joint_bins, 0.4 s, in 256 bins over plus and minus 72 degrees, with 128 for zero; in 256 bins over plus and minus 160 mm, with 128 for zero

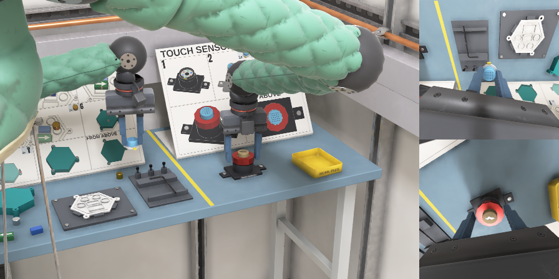R joints 58 41 -85 80 68 -70 -168, 818 -283 48, 0 0 -100, 51 -86 0, 64. L joints 37 18 -60 100 40 -102 90, 656 -53 132, 0 0 -100, -46 89 0, 27. Torso joints 946. Base. Camera -679 -692 798, 86 29 -41, 31 -95 -1

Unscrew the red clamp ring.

125 128 133 128 126 126 178 149 128 128 128 128 128 128 128 51 129 128 128 128
